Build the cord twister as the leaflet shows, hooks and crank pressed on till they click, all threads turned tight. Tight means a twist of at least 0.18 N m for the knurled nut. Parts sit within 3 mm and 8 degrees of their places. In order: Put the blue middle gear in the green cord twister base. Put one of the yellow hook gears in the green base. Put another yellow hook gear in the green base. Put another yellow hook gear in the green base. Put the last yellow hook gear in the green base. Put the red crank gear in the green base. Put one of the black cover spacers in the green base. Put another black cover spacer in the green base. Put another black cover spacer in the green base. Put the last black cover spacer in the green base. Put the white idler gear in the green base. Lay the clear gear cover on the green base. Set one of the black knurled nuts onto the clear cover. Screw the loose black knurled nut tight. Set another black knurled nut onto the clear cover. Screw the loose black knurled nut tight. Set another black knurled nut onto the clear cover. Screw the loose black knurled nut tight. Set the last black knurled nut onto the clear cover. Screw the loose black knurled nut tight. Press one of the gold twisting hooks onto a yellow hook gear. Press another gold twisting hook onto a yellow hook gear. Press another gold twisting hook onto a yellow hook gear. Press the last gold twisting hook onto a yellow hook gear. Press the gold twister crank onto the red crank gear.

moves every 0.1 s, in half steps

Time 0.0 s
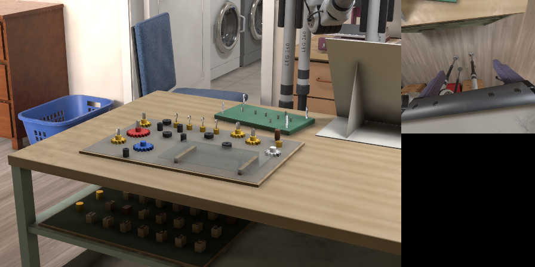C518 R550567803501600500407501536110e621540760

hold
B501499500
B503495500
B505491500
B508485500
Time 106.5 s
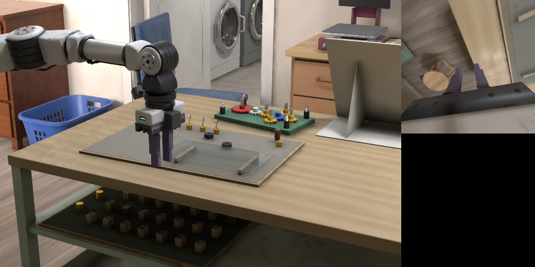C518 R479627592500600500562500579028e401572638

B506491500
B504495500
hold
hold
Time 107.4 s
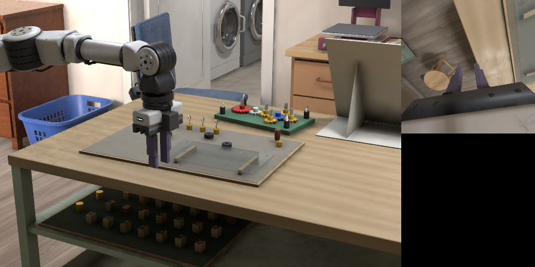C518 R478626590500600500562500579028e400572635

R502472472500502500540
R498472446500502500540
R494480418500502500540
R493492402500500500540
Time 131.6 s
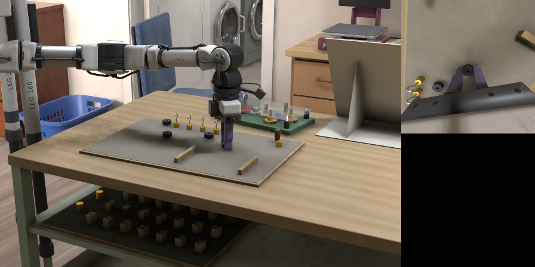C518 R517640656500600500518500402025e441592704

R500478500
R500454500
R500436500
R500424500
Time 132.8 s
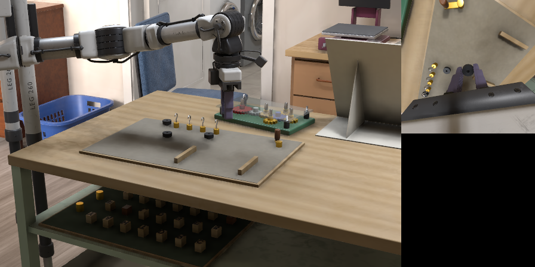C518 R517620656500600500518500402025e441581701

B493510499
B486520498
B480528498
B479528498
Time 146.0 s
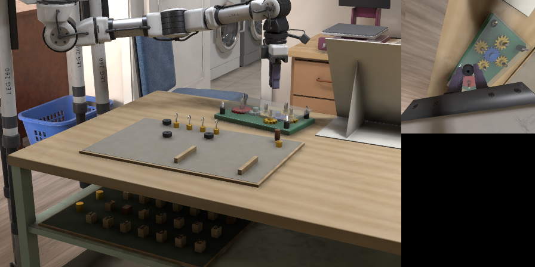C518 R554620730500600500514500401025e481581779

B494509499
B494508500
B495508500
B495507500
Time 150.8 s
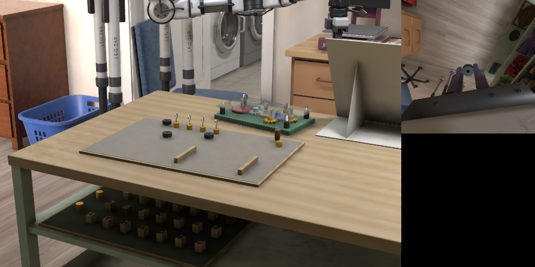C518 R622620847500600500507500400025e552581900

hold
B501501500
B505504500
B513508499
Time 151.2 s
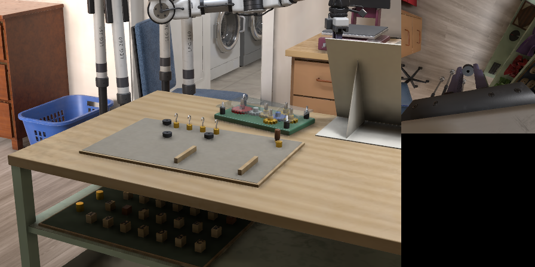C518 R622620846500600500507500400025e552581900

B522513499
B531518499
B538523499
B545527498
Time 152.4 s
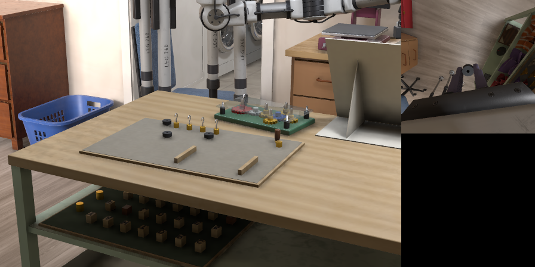C518 R675620802500600500505500400025e606581856

B561536497
B557534498
B553531498
B547528498
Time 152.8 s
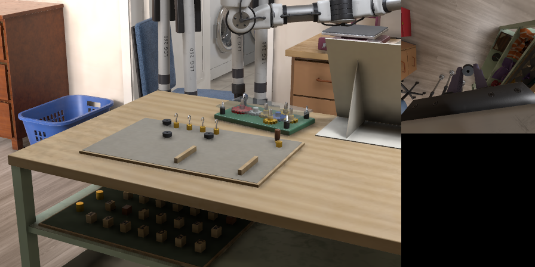C518 R695620784500600500505500400025e627581839

B540524498
B533520499
B525515499
B517511499
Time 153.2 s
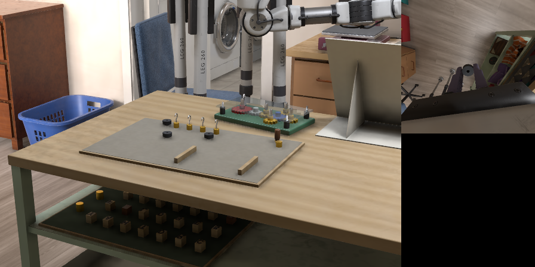C518 R708620773500600500504500400025e639581828

B508505499
hold
hold
hold
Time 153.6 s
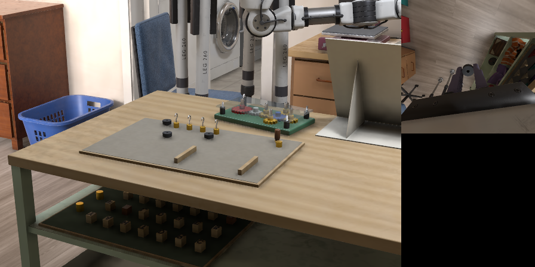C518 R709620771500600500504500400025e641581827

hold
hold
hold
R486496496
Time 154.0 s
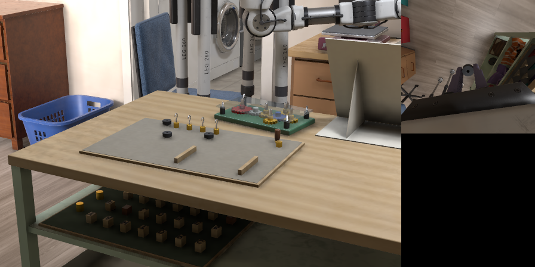C518 R709620771500600500504500400025e641581827

R469492490
R440490481500498500500
R414488471e496500551
R387488463500496500500e496474556
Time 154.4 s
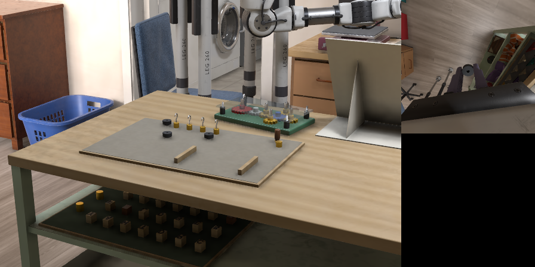C518 R696618767501600500505500400025e641583834

R371488460e494468550
R363490458499496502500e493470539
R362494456498496504500e492470527
R362494456498494504500e494472513
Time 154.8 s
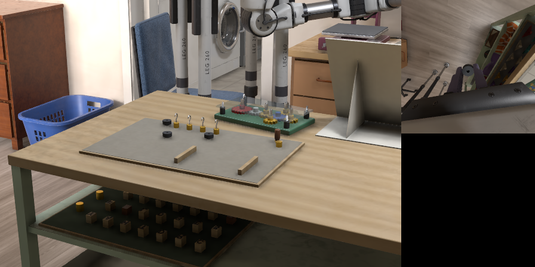C518 R673617760501600500507500400025e640576842

R362494456e497482501
R361498457499496502500e500490485
R362500456499494502500e502494477
R362502456e502492461
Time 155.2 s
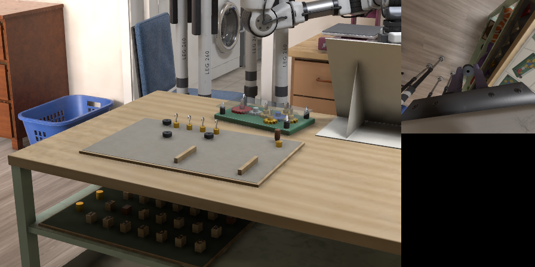C518 R646616752501600500511500401025e639573840

R362500456499494502500e502490453
R362500456e501488441
R362502456499494502500e499484436
R362502456e496484423
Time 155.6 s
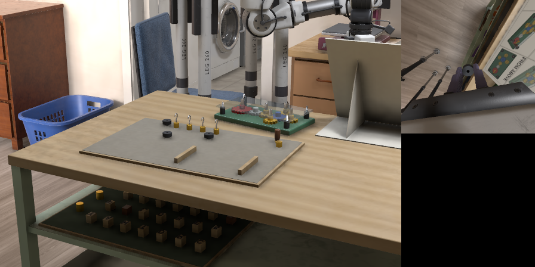C518 R615617742501600500515500401025e640571830

R361502457501494503500e491482414
R361502457e488484408
R361502457499496502500e478480400
R361502457499496502500e472482394
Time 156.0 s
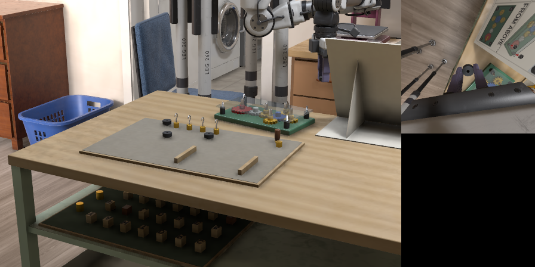C518 R588617734501600500518500402025e637567812

R366502451499494502500e460480387
R383506430e450486380
R402506406500496500500
R438508383500496500500
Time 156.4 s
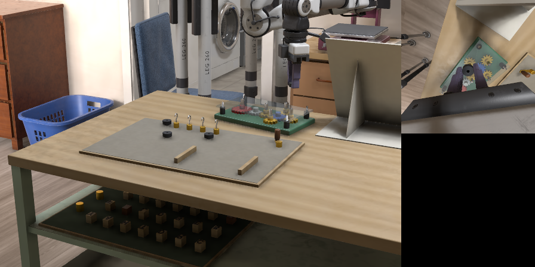C518 R565618719501600501521501402025e628564788

R469510368498496499500
R494514371497496501500e442516416
R502514386e446512431
R506512417
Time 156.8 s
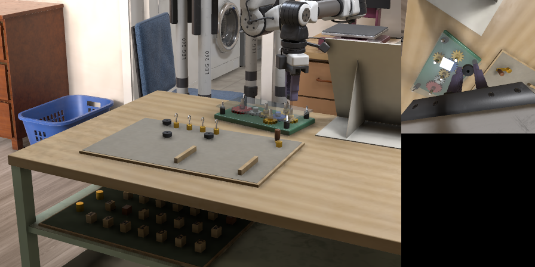C518 R563620697500600501523501403025e616566770

R505510447498500499500
R505508476
R504504491
hold
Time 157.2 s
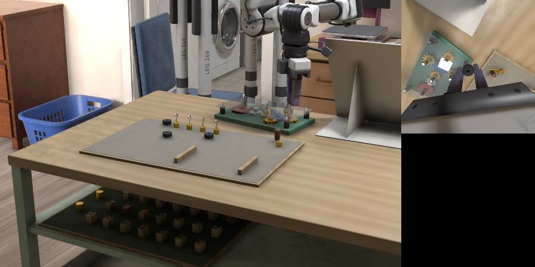C518 R563622690500600500523500403025e612568766

hold
hold
R496506503
R491514505
R489518506
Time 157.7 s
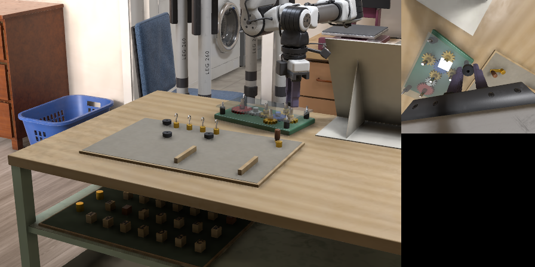C518 R562624691500600500523500403025e612569766

R489518506
R487516505
R488518503501500498500
R492518503
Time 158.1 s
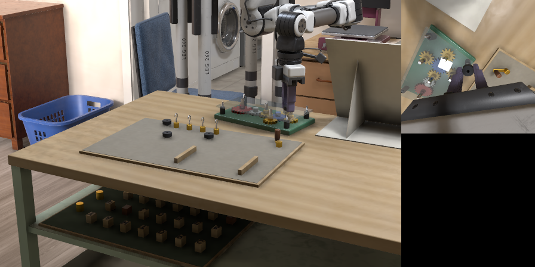C518 R560627691501600500523500403025e612570765

R496518503
R499516502
R500514500
R500514500
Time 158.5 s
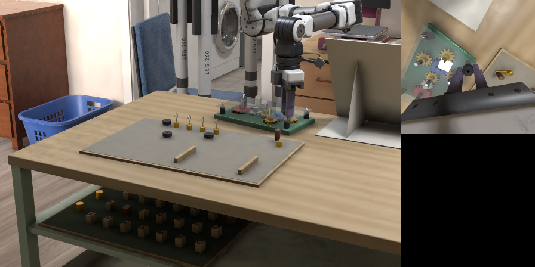C518 R560630692501600500523500403025e612572765

R500514500
hold
hold
R500504500500546500500e500500500
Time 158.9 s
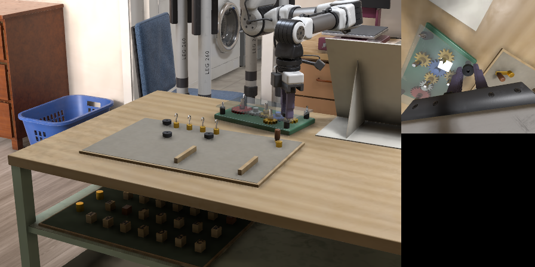C518 R560631692501600500522500403025e612573764

R502504501500592500500
R502504501500618500500e503512499
R502504501500620500500
R502504501500620500500e501510498
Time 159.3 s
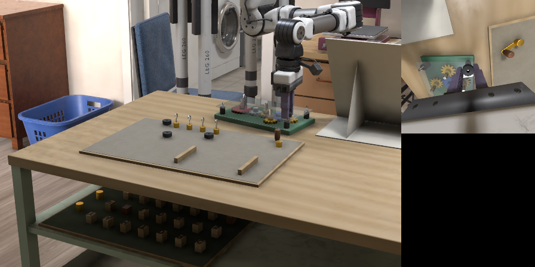C518 R560631692500600500447500415025e613575764

R502502501501622498500
R502502501501622498500
R502502501500622500500e501512498
R502502501501620498500
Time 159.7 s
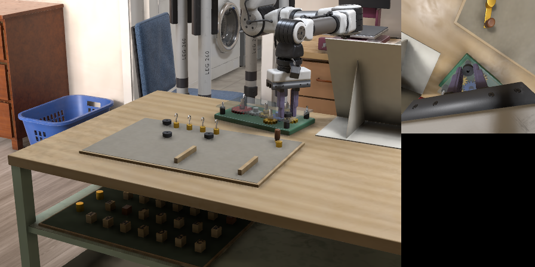C518 R560631692500600500402500482025e613577764

R502502501501620498500e499508497
R502502501501620498500
R502502501501614498510e500502500
R502502501501580498506
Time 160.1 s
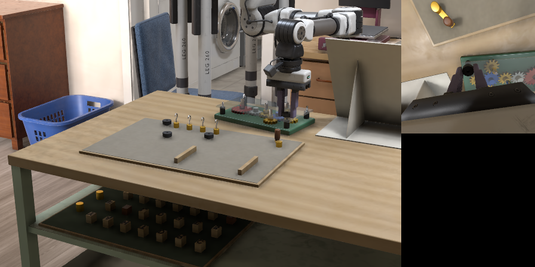C518 R560631692500600500414500550025e613579764

R502502501501540498500
R502502501500512500500
R500500500
hold
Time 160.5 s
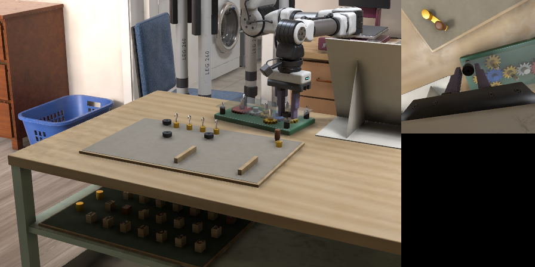C518 R560632692500600500424500565031e613579764

hold
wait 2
R500500500500458500500
R500500500500416500500e498490499
R500500500500390500500
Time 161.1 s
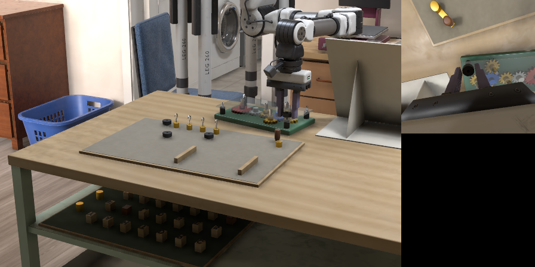C518 R560632692500600500414500551031e613579764

R500498500500390500500
R500500500500390500500e498492499
R500500500500390500500
R500500500500388500500e499486502
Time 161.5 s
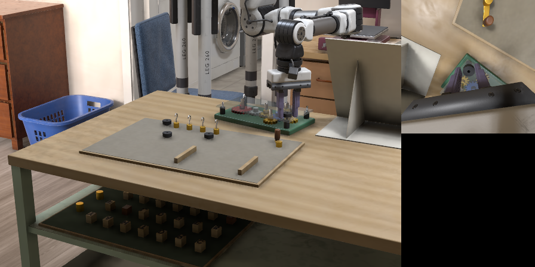C518 R560632692501600500402501478031e613577764

R498500499500388500500
R500498500500388500500e499488502
R500500500500390500500
R500500500500390500500e499486502
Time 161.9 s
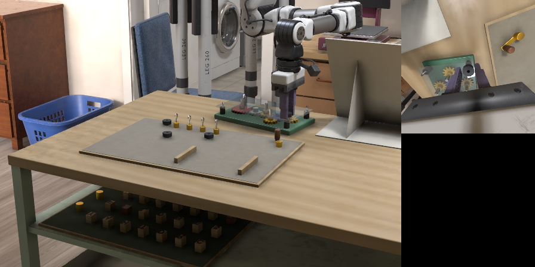C518 R560631692501600500453501411031e612575764

R498500499499390502500
R498498499498390499500e497484501
R500500500500396500469
R500500500500426500500
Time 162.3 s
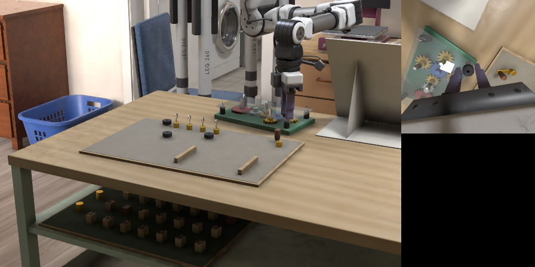C518 R560631692501600500518500402031e612572764

hold
R500500500500504500500e501494503
R500500500500532500500e498494499
R500500500500564500500
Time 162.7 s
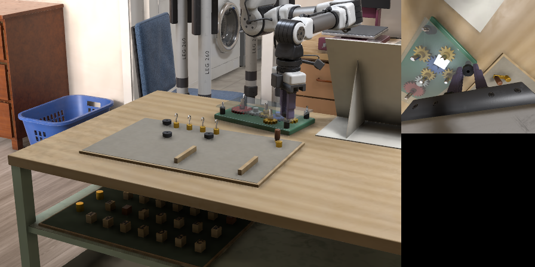C518 R560631692501600501532500405024e612572764

R500500500500590500500
R500500500500602500500e503516499
R502500501500604500500
R502500501500606500500e504510502
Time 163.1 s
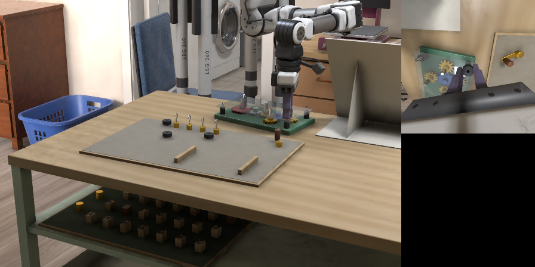C518 R560631692501600500468500405024e612575764

R502500501500606500500
R502500501500604500500e502506501
R502500501500604500500
R502500501500604500500e502506501
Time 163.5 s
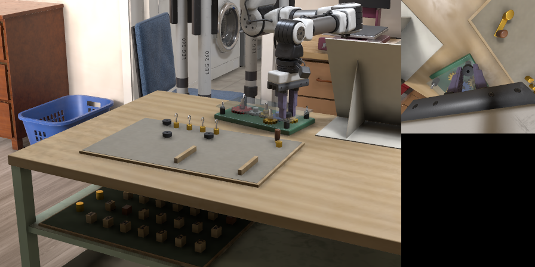C518 R560631692501600500413501450024e613576764

R502500501500606500500
R502500501500604500500e502506501
R502500501500604500500
R502500501500604500500e499506497
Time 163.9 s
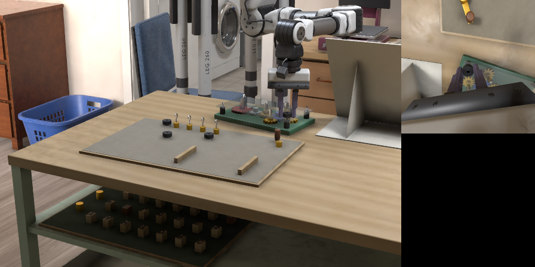C518 R560631692500600500402500520024e613578764

R502500501501600498510
R502500501501570498507
R502500501500536500500
hold
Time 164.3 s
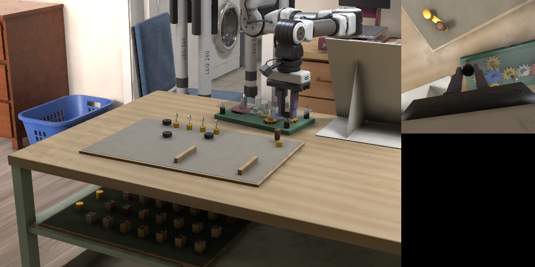C518 R560632692501600500424500565033e613580764

hold
hold
hold
hold
R500500500500458500500e498492499
